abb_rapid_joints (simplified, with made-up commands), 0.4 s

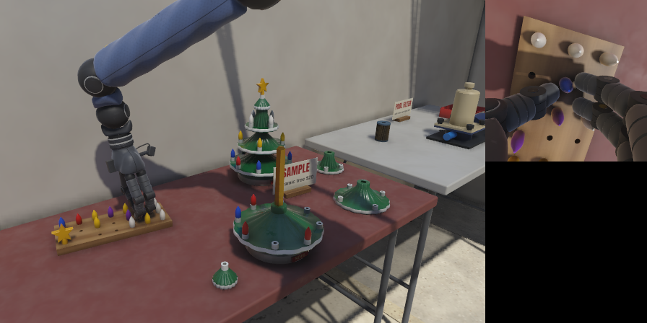R joints 80 35 -118 49 -68 18 -39, 864 -515 783, -18 1 -98, -83 54 15, 15, tips 0 -19 176, 15 18 178, -15 18 178. Torso joints 838. Base. Camera 337 239 1268, 28 -89 -37, -95 -30 0
MoveAbsJ [80.1,34.9,-117.6,49.2,-68.3,17.9,-39.5], v10, fine, tool0;
g_MoveTo 14.9;
Set_thumb [0.0,-19.0,175.8];
Set_index [15.2,18.5,177.8];
Set_middle [-15.2,18.3,177.5];
Set_torso [837.8];
Set_base [0.0,0.0,0.0];

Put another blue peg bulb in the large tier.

MoveAbsJ [80.1,34.9,-117.6,49.3,-68.4,18.0,-39.5], v10, fine, tool0;
g_MoveTo 0.0;
Set_thumb [0.0,-12.0,173.6];
Set_index [15.2,12.4,175.8];
Set_middle [-15.2,12.9,175.8];
Set_base [-0.1,0.0,0.0];
